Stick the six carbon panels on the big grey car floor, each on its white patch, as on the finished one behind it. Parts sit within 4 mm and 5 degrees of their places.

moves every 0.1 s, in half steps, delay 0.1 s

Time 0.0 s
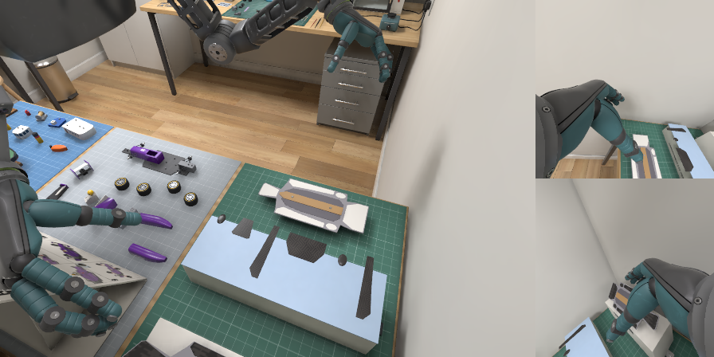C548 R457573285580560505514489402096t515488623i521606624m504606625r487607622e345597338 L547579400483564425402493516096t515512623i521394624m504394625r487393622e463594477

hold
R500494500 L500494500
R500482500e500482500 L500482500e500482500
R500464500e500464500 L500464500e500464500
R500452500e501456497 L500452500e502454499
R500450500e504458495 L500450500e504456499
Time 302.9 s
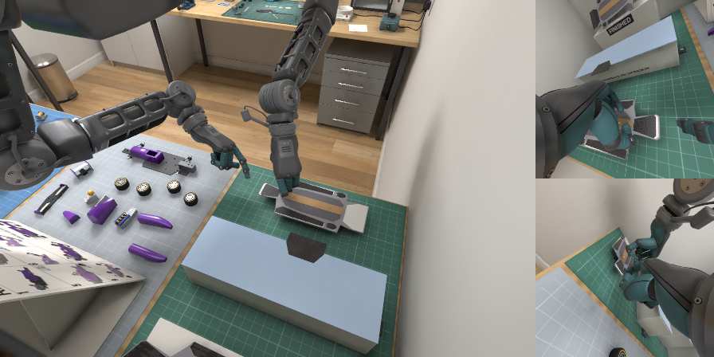C548 R467640381501589454593482467000t533578595i529610621m506540564r490538558e388582340 L504641369499600503486497599014t517474606i517433607m506457574r490460566e535551466

L497508502498534501500
L499510503497534499500
L498510501497534499500
L498512501498534501500
L498512501498534501500
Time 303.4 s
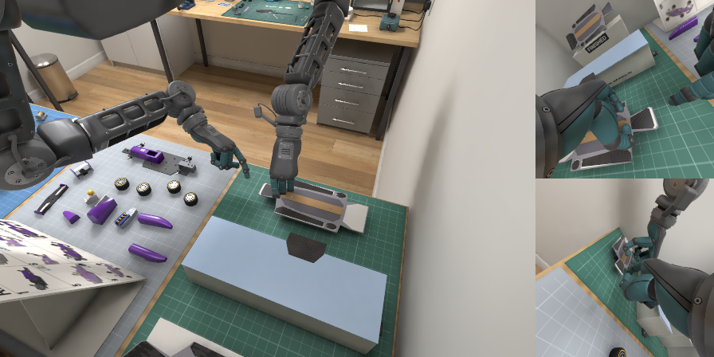C548 R466640381501589454593483467000t533578595i529610621m506540564r490538558e388582340 L503643369500600500518500598015t517474607i517432608m506457574r490460566e540543461

L499510503499530498500
L499508503500524500500
L500504500500514500500
L500502500
hold
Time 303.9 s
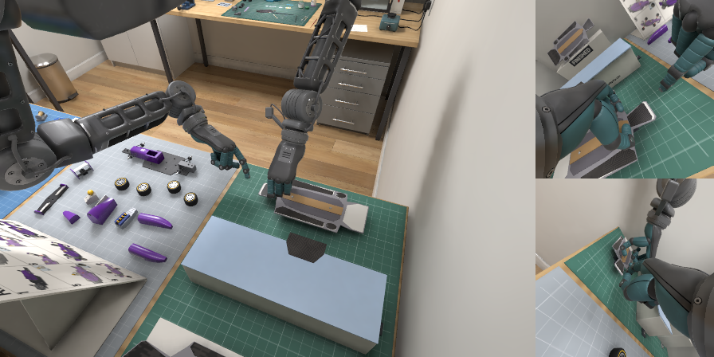C548 R467640381501589454593482467000t533578595i529610621m506540564r490538558e388582340 L503645370500600499538501592015t517474607i517432608m506457574r490460566e544535450

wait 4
L502498499
hold
hold
hold
L498510501502500499500
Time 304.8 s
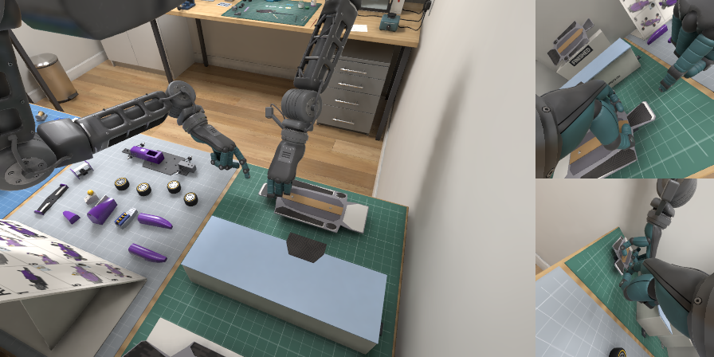C548 R467640381501589454593483467000t533578595i529610621m506540564r490538558e388582340 L503645370500600499538501592015t517474607i517432608m506457574r490460566e544535450

L498518501504500499500
L497518499
L500514500
L501510502
L500506500
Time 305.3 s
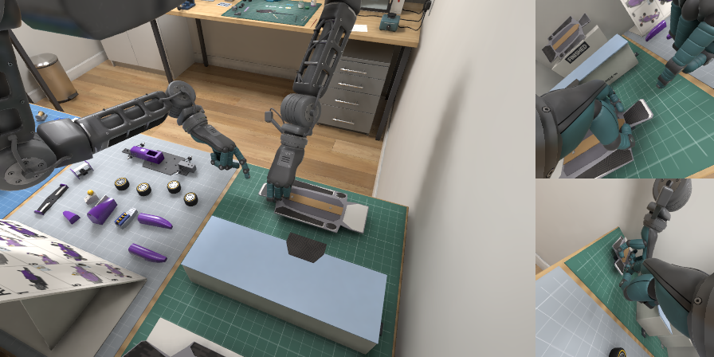C548 R467640381501589454593483467000t533578595i529610621m506540564r490538558e388582340 L502648370500600501538499592015t517474607i517432608m506457574r490460566e543536448

hold
L500502500
hold
hold
L500504500496500501500i499499500
L501504502494500502500
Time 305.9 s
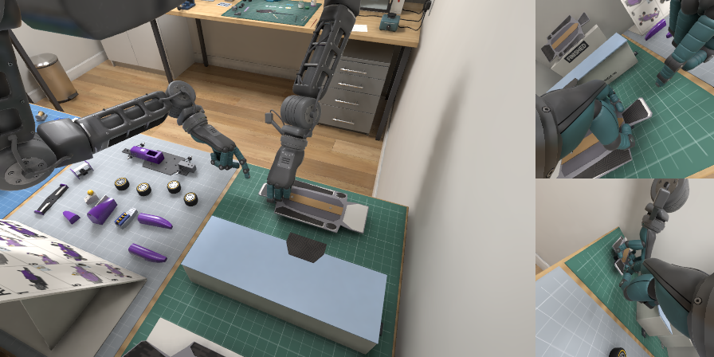C548 R467640381501589454593483467000t533578595i529610621m506540564r490538558e388582340 L502649370500600501538499592015t517474607i518432607m506457574r490460566e543537448

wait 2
L500502500i499500501
hold
Lt501495500i500504501
hold
Li501505500
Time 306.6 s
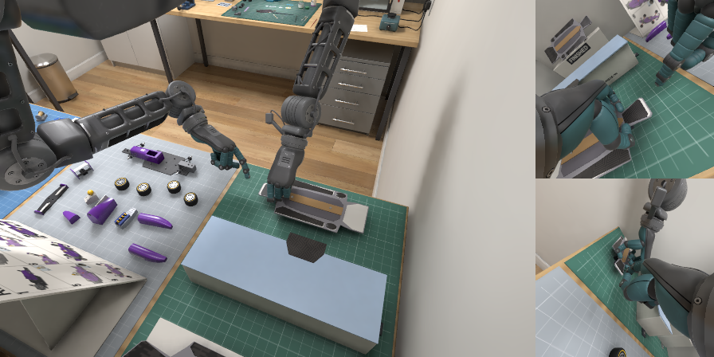C548 R467640381501589454593483467000t533578595i529610621m506540564r490538558e388582340 L502649370499600498538502592012t517472606i517433607m506457574r490460566e543538450

Li500505500
Li500499500
Lt500499500i500499500
Lt500502500i500501500
Lt500500499i501504499m500500498r500500499
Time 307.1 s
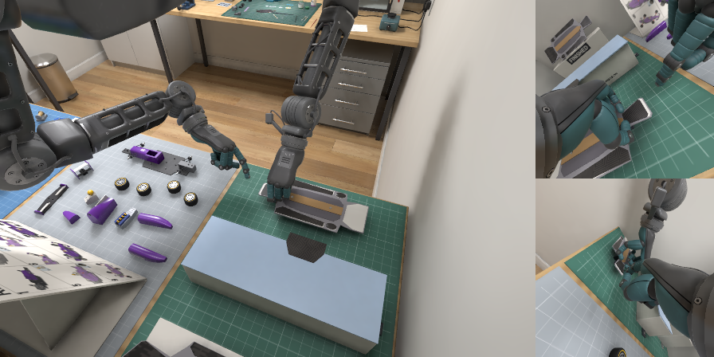C548 R467640381501589454593483467000t533578595i529610621m506540564r490538558e388582340 L502649370499600498538502592008t518468606i518434607m506457574r490460566e543538450

Li501505499m500500497r500500497
Lt500498499i501505499m500500497
Lm500500497r500500497
Li500505499m500500497r500500497
Lm500500497
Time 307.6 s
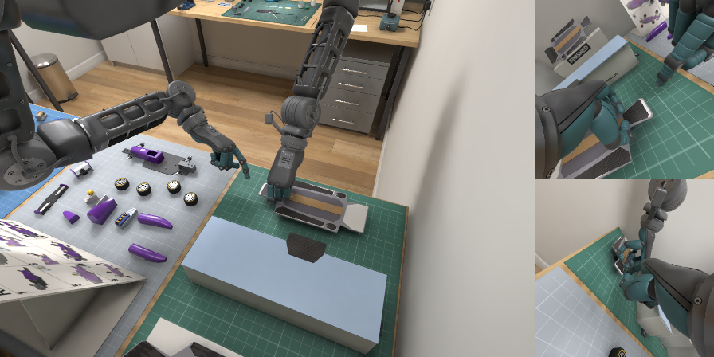C548 R467640381501589454593483467000t533578595i529610621m506540564r490538558e388582340 L502649369499600498538502592007t518468605i518436608m506457570r490460562e542538450

Lm500500497r500500497
L501500502500500500500m500500497r500499497
Lm500500497
Lt500499500i501505498m500499498
Lt500498500i501505498m500499498r500499499
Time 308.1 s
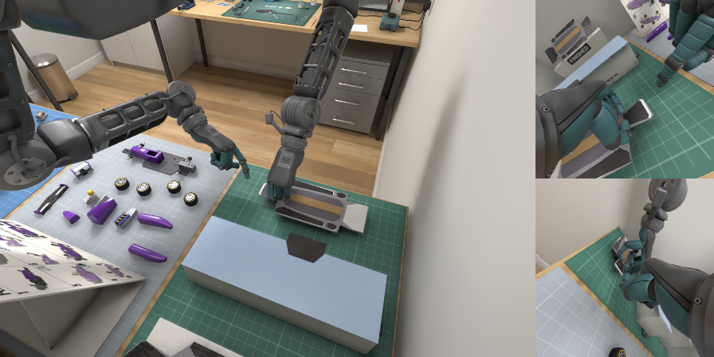C548 R466640381501589454593483467000t533578595i529610621m506540564r490538558e388582340 L502649369499600498538502592006t518467605i518437608m506456565r490459558e542538450

hold
Li501505498
L499500503502500499500t500501500i501504498m500500501r500500501
L501500502503500498500t500503501i500501499m500501505r500501504
L503500501505502497500t500506501i500498499m500502508r500502507
L504498502505502497500i500497500m500501508r500502507
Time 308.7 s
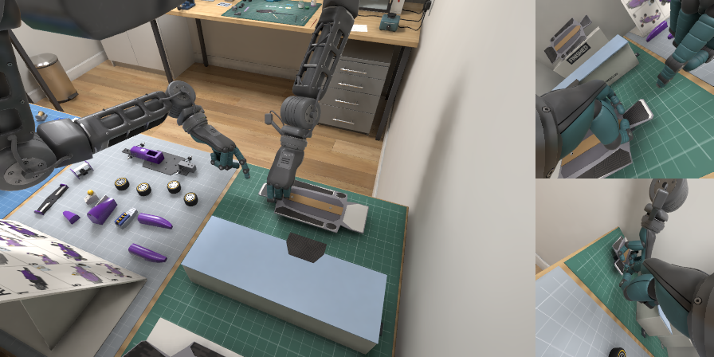C548 R467640381501589454593483467000t533578595i529610621m506540564r490538558e388582340 L502649369500600499538501593005t518467605i518437608m506456566r490458559e543538449

L506500501506500498500i500497500m500500506r500501505
Lm500499503
L503502501
L501502504
L501502504
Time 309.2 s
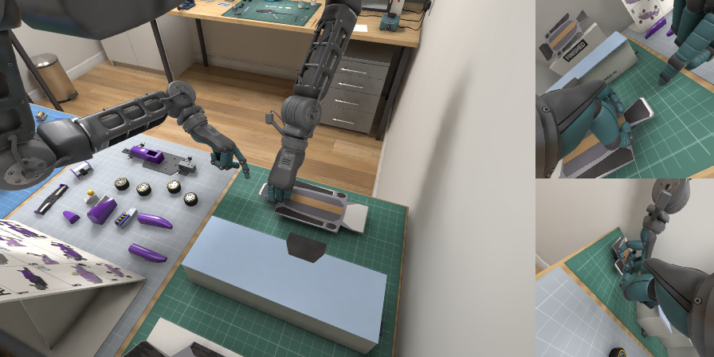C548 R467640381501589454593483467000t533578595i529610621m506540564r490538558e388582340 L503649369501600503539497592011t518471606i518434607m506457574r490460566e543536446

L501502504
L501502504
Li499501501
hold
Li500502501
hold
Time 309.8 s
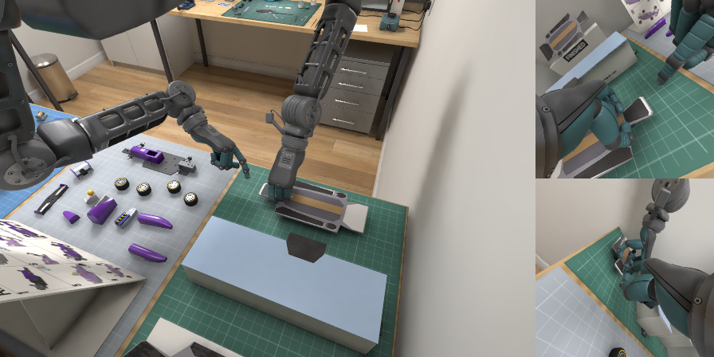C548 R467640381501589454593483467000t533578595i529610621m506540564r490538558e388582340 L503649370501600503538497592012t518472606i517433608m506456575r490460566e543536447

Li500502500
L501502504i500502500
L502502506
L503502508i500503500
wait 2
Li500505499
L502502506
L502500506i501505498
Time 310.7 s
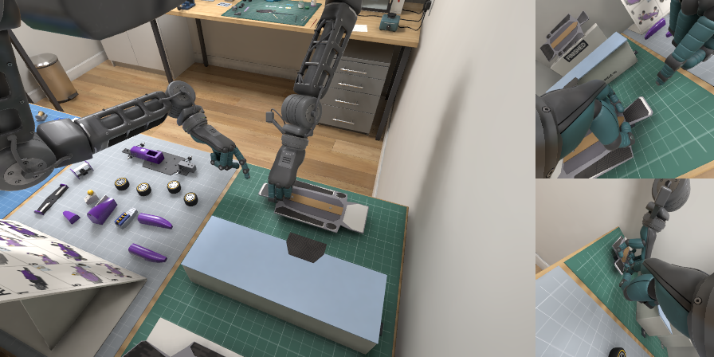C548 R466640381501589454593483467000t533578595i529610621m506540564r490538558e388582340 L503649370501600503538497592012t518472606i517432609m506456575r490460566e543535447

L502500506i501506498
L502498506
Li501507497
hold
L501500504i501508496
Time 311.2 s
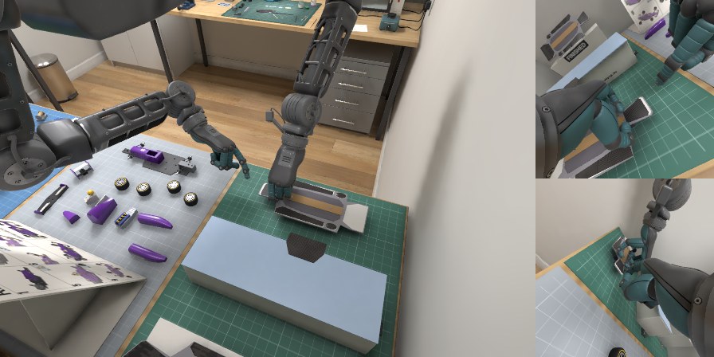C548 R466640381501589454593483467000t533578595i529610621m506540564r490538558e388582340 L503648370501600503538497592013t518472606i517432610m506456575r490460566e544535447

Li502509495
hold
hold
L500502507496500501500
L500498500491500504500i499497501
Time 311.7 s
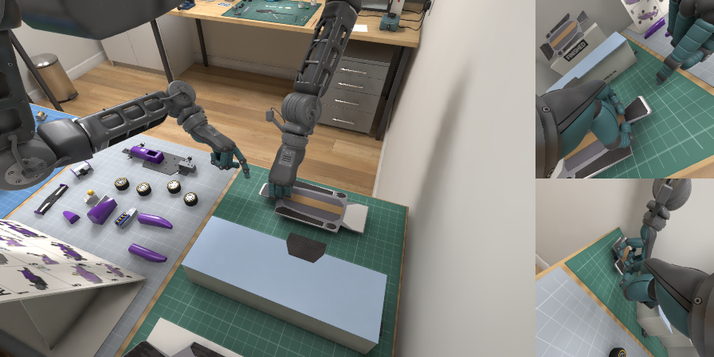C548 R467640381501589454593483467000t533578595i529610621m506540564r490538558e388582340 L503648371501600502538498592008t518472606i519440605m506456575r490460566e543536449

L500500500491500504500i499495503
L502500499491502504500i499495503
L498500501491500504500
L498498501491500504500
L499500503492500503500
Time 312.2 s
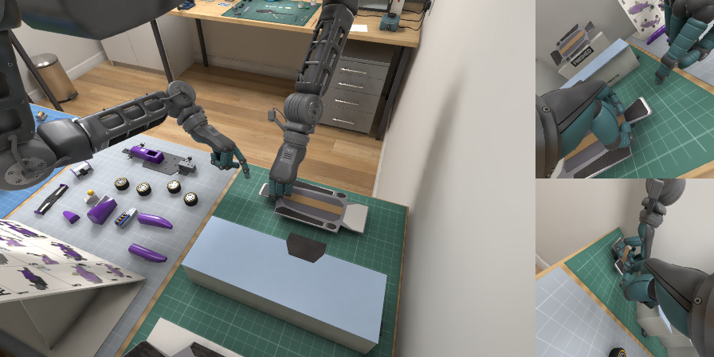C548 R467640381501589454593483467000t533578595i529610621m506540564r490538558e388582340 L503648371498600494538507592011t518472606i518435608m506456575r490460566e543539454

hold
L500500500500500500500
hold
L502500499502500499500t500502501i500498500
L499500498508500497500
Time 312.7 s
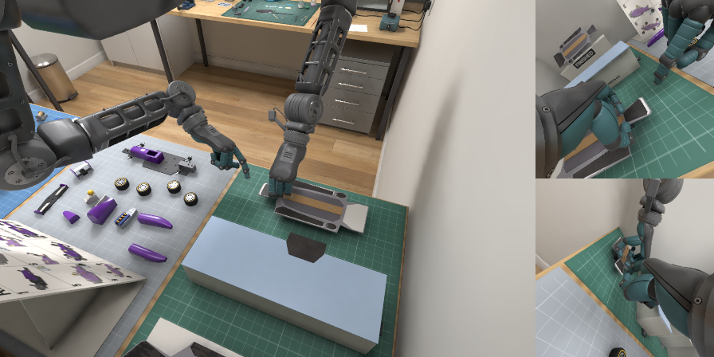C548 R467640381501589454593483467000t533578595i529610621m506540564r490538558e388582340 L503648371497600492538509592011t518472606i518435608m506456575r490460566e542540456

L499500496515500494500
L498502494519500492500
L499502496519500492500
L499504498511500495500
L501506497
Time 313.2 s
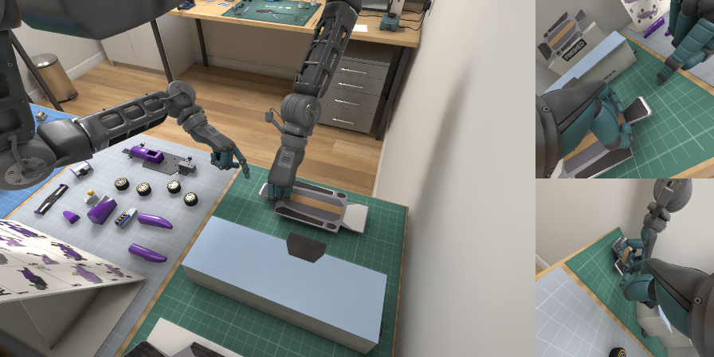C548 R467640381501589454593483467000t533578595i529610621m506540564r490538558e388582340 L503648370502600505539494592014t518473607i518433608m506456575r490460566e544535446

L498508501
hold
L499508503i499499501
L499508503t500500499
L499508503502500499500i499498502
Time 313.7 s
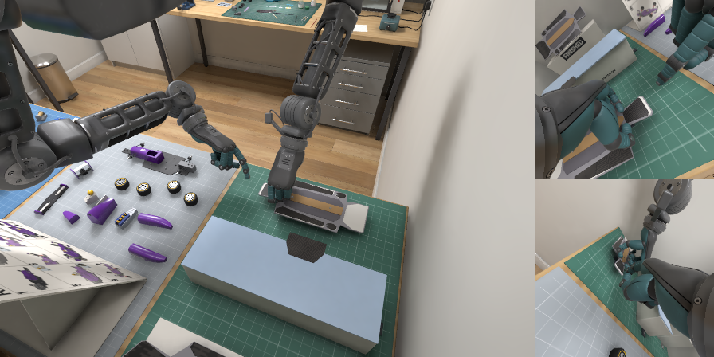C548 R467640381501589454593483467000t533578595i529610621m506540564r490538558e388582340 L503649370502600505538494592013t518473607i518434606m506456575r490460566e543535445

hold
Li499497503
hold
L501506504
L501500504t500497499i500501501m500500499r500500499
L499494503t500495499i500504500m500500497r500500497
L499490503500490500500t500492498i501507498
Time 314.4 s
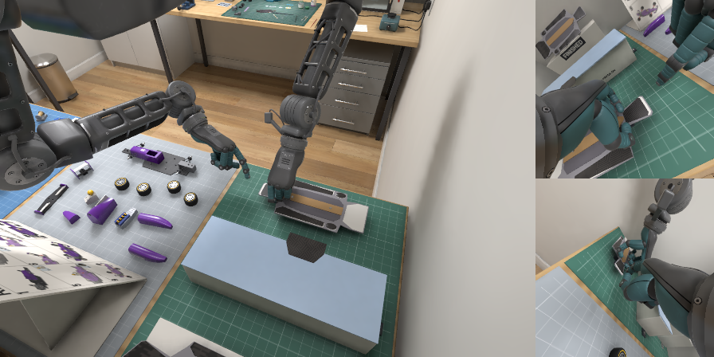C548 R467640381501589454593483467000t533578595i529610621m506540564r490538558e388582340 L503649370503600506538493592010t518471605i518435607m506456573r490460565e544534445

L498486501500480500500t500501501i500499501m500500501r500500501
L498490504500472500500
L498496501500466500500
L499500503500464500500
L498500504500462500500
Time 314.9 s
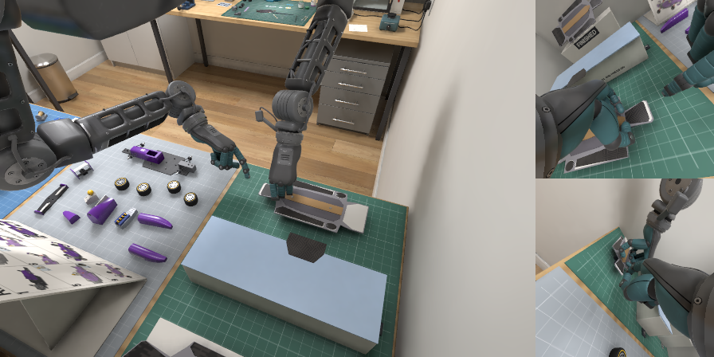C548 R467640381501589454593483467000t533578595i529610621m506540564r490538558e388582340 L503647371501600507516493598011t518471606i518434608m506456574r490460566e541542455

L499498503500462500500
L498500504499464498500e474538533
L499500503499464498500
L499498503498462501500
L499498503500462500500
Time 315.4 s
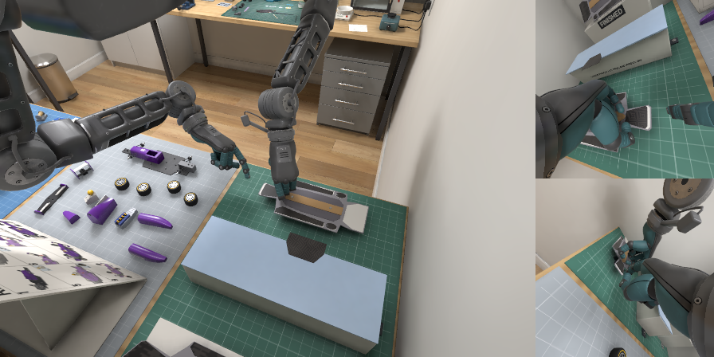C548 R467640381501589454593483467000t533578595i529610621m506540564r490538558e388582340 L502646372498600507482493598011t518472606i518434608m506456574r490460566e534553466

L498500504499464498500
L498500504499464498500
L498502504500464500500e476526504
L499502503500464500500
L499502503500462500500
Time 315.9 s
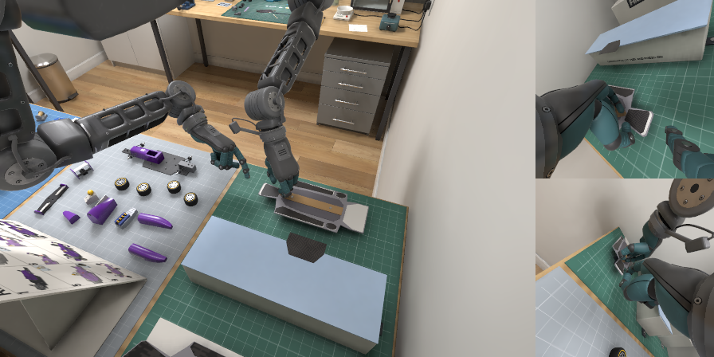C548 R467640381501589454593483467000t533578595i529610621m506540564r490538558e388582340 L502646373496600506450493586011t518472606i518434608m506456574r490460566e526561469

L496502505500462500500
L498502504500464500500
L499502503499464498500e477520491
L498502504499464498500
L497502502500464500500
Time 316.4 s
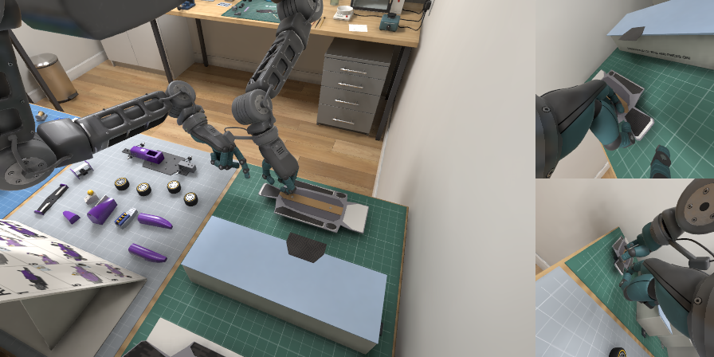C548 R467640381501589454593483467000t533578595i529610621m506540564r490538558e388581340 L501647374494600504421493561011t518472606i518434608m506456574r490460566e518569469

L498502504500464500500
L499502503500468500500
L498502504502474499500
L498500501502486499500
hold
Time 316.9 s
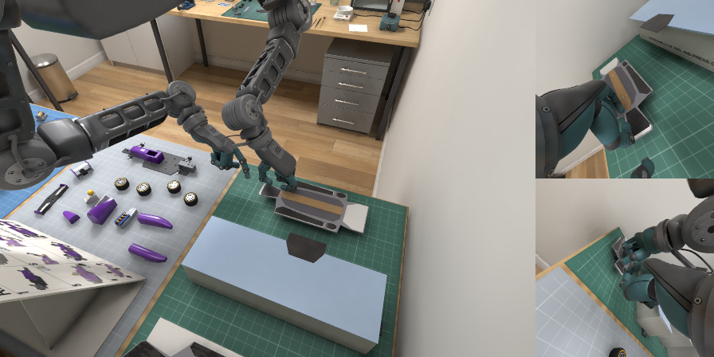C548 R467640381501589454593483467000t533578595i529610621m506540564r490538558e388582340 L501647375493600503408492539011t518472606i518434608m506456574r490460566e513573467

L503500501500500500500
hold
L500500500
hold
L498502501
L498506501499500498500e502500496
L498510501
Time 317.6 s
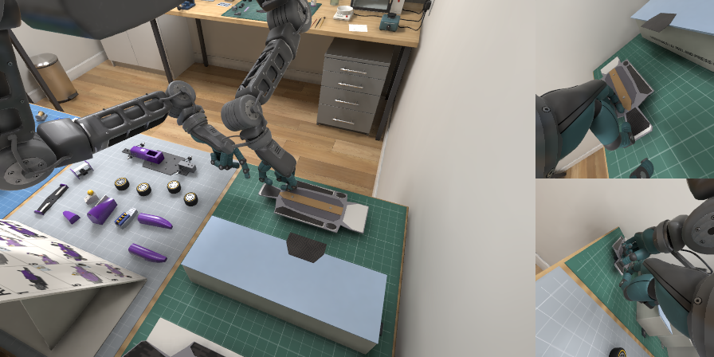C548 R467640381501589454593483467000t533578595i529610621m506540564r490538558e388582340 L501648375493600503408493539011t518472606i518434608m506456574r490460566e512574467

L499508498
L497504499
L496502501
L495502503
L492502503
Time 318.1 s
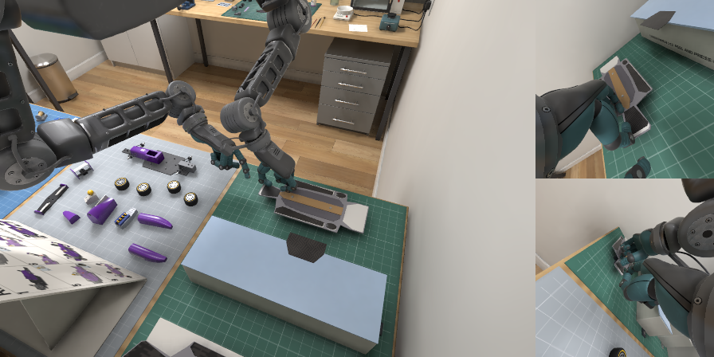C548 R467640381501589454593483467000t533578595i529610621m506540564r490538558e388582340 L500649375494600502408494539012t518472606i517433608m506456574r490460566e512574466

L492502503i500502499
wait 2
Li501504499
L494500502
L492498503i501505499
hold
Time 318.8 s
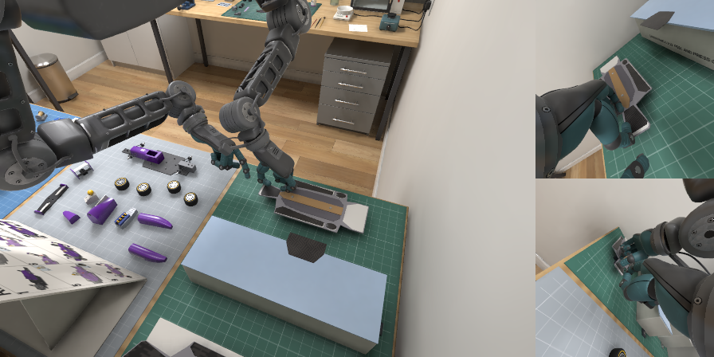C548 R467640381501589454593482467000t533578595i529610621m506540564r490538558e388582340 L500649375494600502408494539013t518472606i517432609m506456574r490460566e512574466

L494498502i501507498
L494498502i501507497
L494498502i501508497
Li501508496
Li501509496
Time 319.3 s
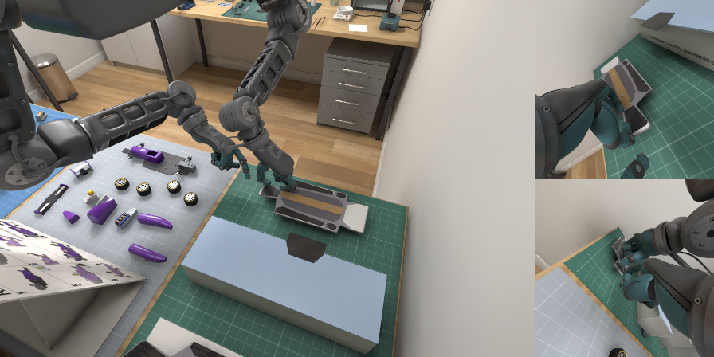C548 R467640381501589454593482467000t533578595i529610621m506540564r490538558e388582340 L500648375494600502408494539013t518472606i517431609m506456574r490460566e512574466

L492500503i501509495
Li500501500
Li499496502
L502500499i499495502
L502500499
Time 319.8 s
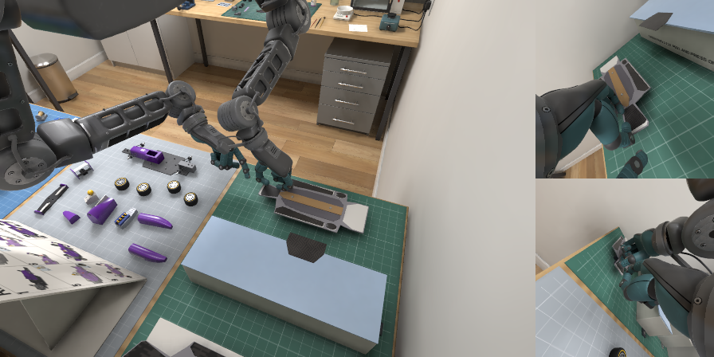C548 R467640381501589454593483467000t533578595i529610621m506540564r490538558e388582340 L499648375494600502408493539010t518472606i518437607m506456574r490460566e512574467

L502498499
hold
hold
hold
L508500502500514500500
L514500500500528500500
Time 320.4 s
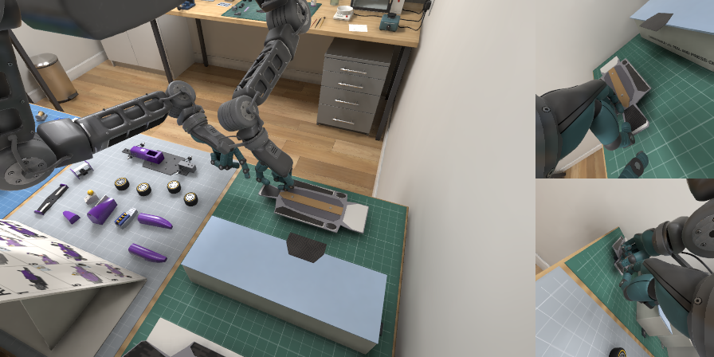C548 R467640381501589454593483467000t533578595i529610621m506540564r490538558e388582340 L499648375494600502408493539011t518472606i517435607m506456574r490460566e512574466

L514502500500522500500
L506504498
L502506499
L502506499
L497504499
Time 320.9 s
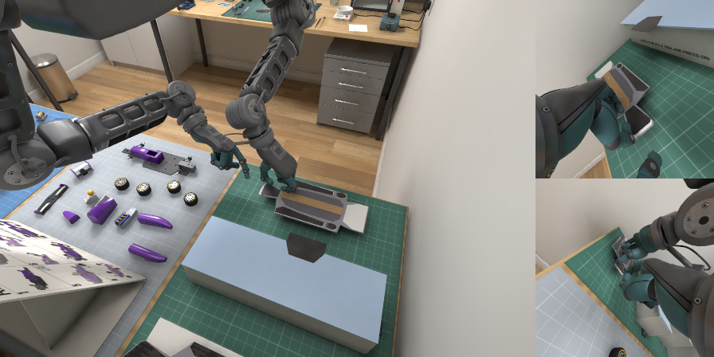C548 R466640381501589454593483467000t533578595i529610621m506540564r490538558e388582340 L501649375494600503414493551011t518472606i517435607m506456574r490460566e515571468

L494504502i500499501
L489504502e502500496
L488504503
Li500500501
hold
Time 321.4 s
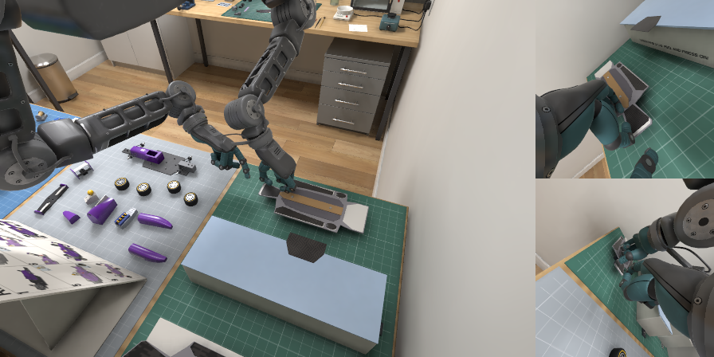C548 R467640381501589454593482467000t533578595i529610621m506540564r490538558e388582340 L500649375495600503414494551012t518472606i517434607m506456574r490460566e515572468

hold
L500500500500500500500
L503498501499500498500
L506498498498500494500
L509498496497500492500
hold
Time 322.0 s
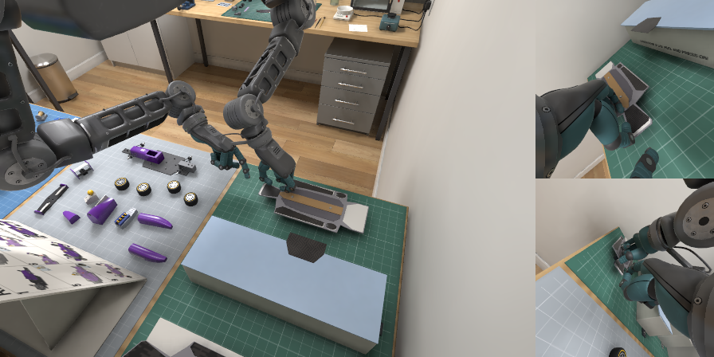C548 R467640381501589454593483467000t533578595i529610621m506540564r490538558e388582340 L501649375497600502414496551012t518472606i517434608m506456574r490460566e515572468

hold
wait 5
L497502499
L497504499
L497504499
L496502501
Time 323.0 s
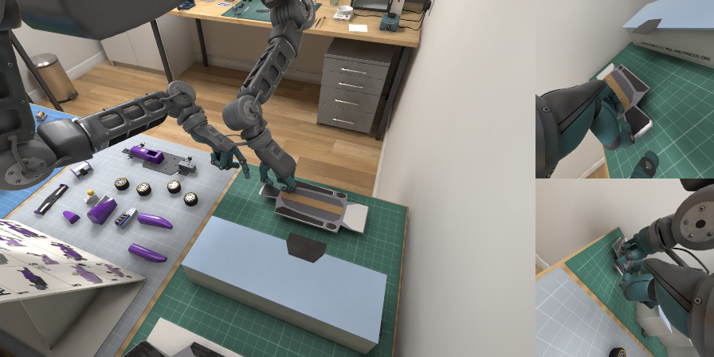C548 R467640381501589454593483467000t533578595i529610621m506540564r490538558e388582340 L501649375499600501414498551012t518472606i517434608m506456574r490460566e515572468

L494502502
L492502503
L492502503
L492502503i500500499
hold
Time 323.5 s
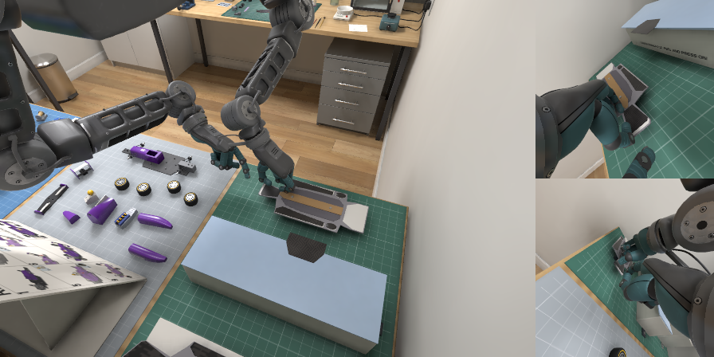C548 R467640381501589454593483467000t533578595i529610621m506540564r490538558e388582340 L500649375499600501414498551012t518472606i517434608m506456574r490460566e514572468

hold
hold
Li500500501
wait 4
L500496500
L500492500500502500500
L501490494499512503500
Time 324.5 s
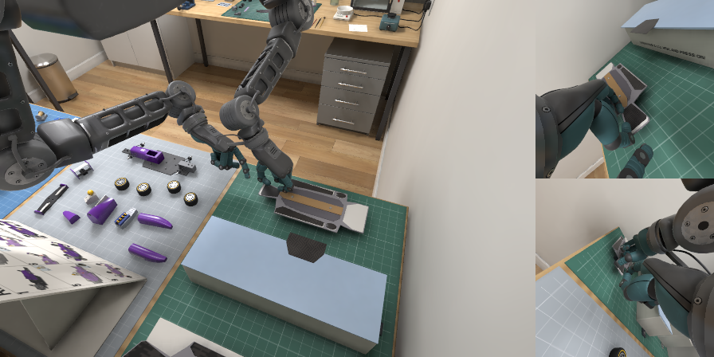C548 R467640381501589454593483467000t533578595i529610621m506540564r490538558e388582340 L499649375498600501414498551011t518472606i518434608m506456574r490460566e514572468

L500492490501524504500
L503494486502532503500
L503496483501534502500e530476494
L502500482500534500500e530476491
L503504483500532500500
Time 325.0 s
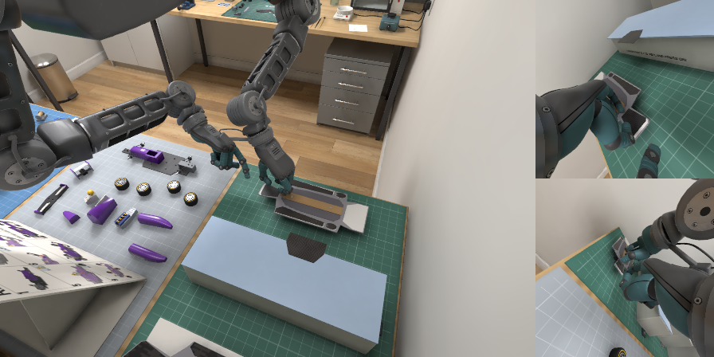C548 R466640381501589454593483467000t533578595i529610621m506540564r490538558e388582340 L500647373497600502427496568011t518472606i518434608m506456574r490460566e519568468

L502504489500526500500
L503504493500518500500
hold
hold
hold
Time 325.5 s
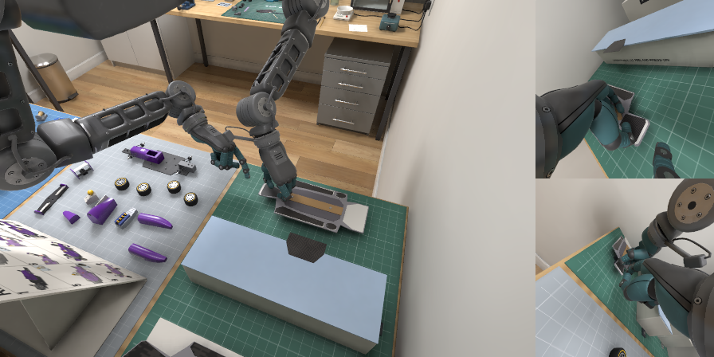C548 R467640381501589454593483467000t533578595i529610621m506540564r490538558e388582340 L501648370498600503442496582011t518472606i518434608m506456574r490460566e523565467

L500504500
L500506500
L499506498
L499504498
hold
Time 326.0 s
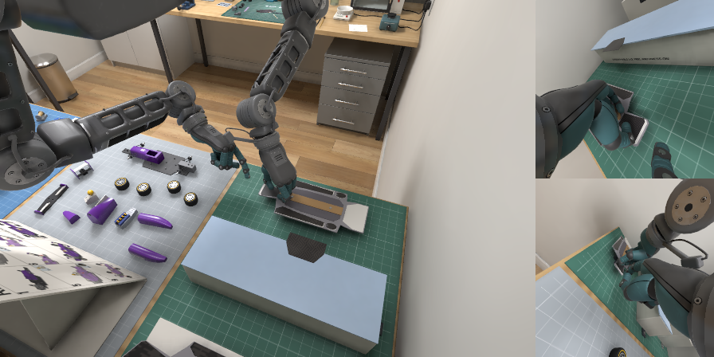C548 R467640381501589454593483467000t533578595i529610621m506540564r490538558e388582340 L500649370498600503442496581011t518472606i518434608m506456574r490460566e523565467

L500502500
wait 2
L499502503497500499500t499503500i499496500
L499502503496502498500i499495500
L498502504
L499500503498500497500t500501500
L499500503i499498501
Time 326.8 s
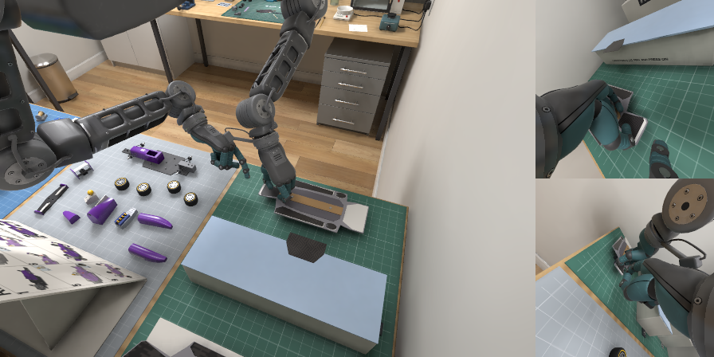C548 R467640381501589454593483467000t533578595i529610621m506540564r490538558e388582340 L500649370499600501443499582016t517474606i517431607m506456574r490460566e522566468

hold
L498502501
hold
Li500500501
Li500501500
R498500501
R486500505 L498502504i500501500
R474500511 L496502505
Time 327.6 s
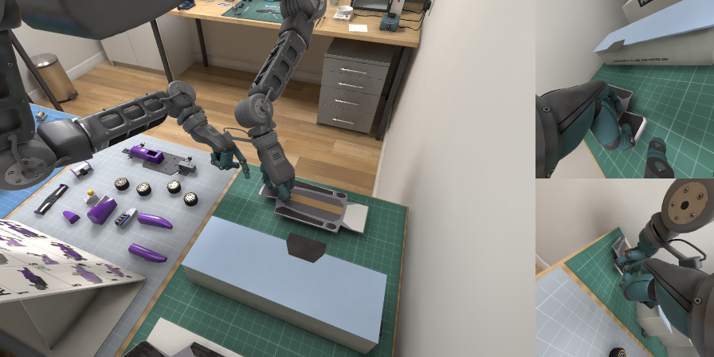C548 R466640381501589454593483467000t533578595i529610621m506540564r490538558e388582340 L500649370500600500443500582016t517475606i517430608m506456574r490460566e522566468

R466500514 L495502506i500501500
R469500514 L496500508i500501501
R480500509 L496502508
L496502508i500503500
hold
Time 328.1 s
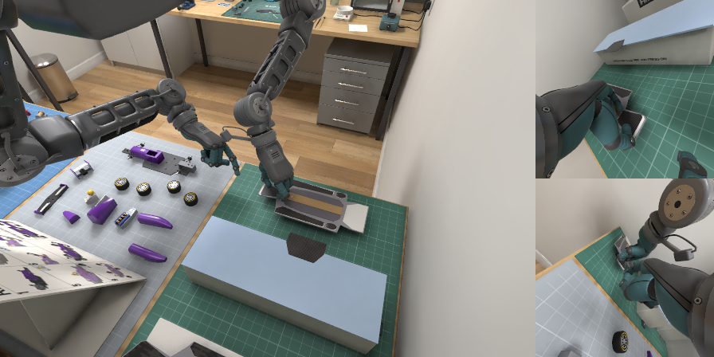C548 R460640384501589454593482467000t533578595i529610621m506540564r490538558e385580341 L499649371500600500443500582017t517475606i517429609m506456574r490460566e521566470

Li500505499
L496504505
Li501506498
hold
Li501507498
Li501507497
Li501508497
R498502504
Li501508497
R499500503 Li501509497
